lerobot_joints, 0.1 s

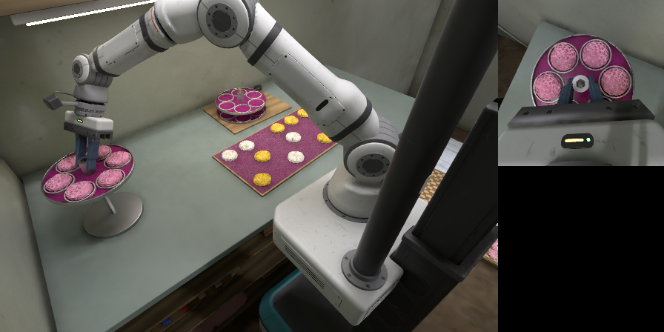R joints -40 44 73 36 62 84, 505 521 1013, -25 47 -85, 88 48 1, 27. Torso joints 500. Base. Camera -183 499 1469, 61 -42 -67, -60 -80 -4
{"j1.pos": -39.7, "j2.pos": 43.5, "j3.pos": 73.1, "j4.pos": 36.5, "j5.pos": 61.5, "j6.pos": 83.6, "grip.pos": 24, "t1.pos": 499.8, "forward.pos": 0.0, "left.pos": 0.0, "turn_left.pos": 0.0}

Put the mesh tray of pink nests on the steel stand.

{"j1.pos": -39.6, "j2.pos": 43.7, "j3.pos": 73.1, "j4.pos": 36.6, "j5.pos": 61.4, "j6.pos": 83.3, "grip.pos": 0, "t1.pos": 499.8, "forward.pos": 0.0, "left.pos": 0.0, "turn_left.pos": 0.0}
